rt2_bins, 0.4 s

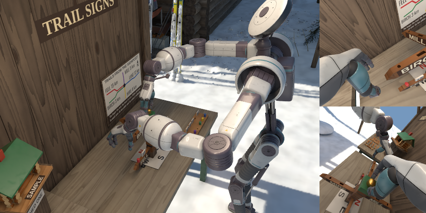R 601 304 365, 0 2 -100, 0 100 2, 19, tips 21 31 153, 24 84 155, 9 55 87. L 628 563 285, 0 1 -100, -100 -1 0, 74, tips 21 -11 153, 30 -105 154, 6 -105 155. Base. Camera -112 1559 1347, 38 -74 -56, -90 -43 -3

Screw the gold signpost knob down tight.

0 128 128 128 128 128 128 249 115 137 128 139 119 128 128 128 128 128 128 128 128 128 128 96 128 128 128 128 128 128 128 128 128 128 128 128
